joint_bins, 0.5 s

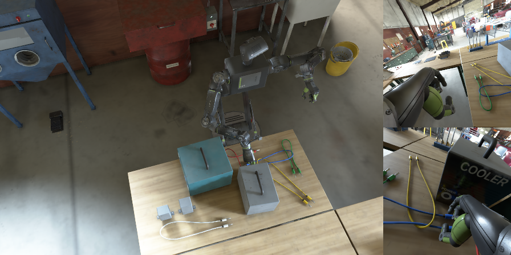R joints 53 29 -50 88 37 -73 60, 605 -123 63, 1 30 -95, 98 -19 -5, 15, tips 17 26 106, 17 68 107, 6 44 74, -10 40 66, -22 39 60. L joints -5 93 40 137 75 -75 76, 400 301 335, 34 -24 -91, -91 -33 -26, 15, tips 17 -26 107, 17 -68 108, 6 -43 75, -10 -40 66, -21 -39 60. Torso joints 446. Base. Camera 1371 -651 2040, -50 8 -86, 25 97 -6

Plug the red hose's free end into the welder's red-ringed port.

129 128 123 123 147 151 80 40 128 128 128 128 128 128 128 128 128 128 128 128 128 128 128 128 128 128 128 128 128 128 41 128 128 128 128 128 128 128 128 128 128 128 128 128 128 128 128 128 128 128
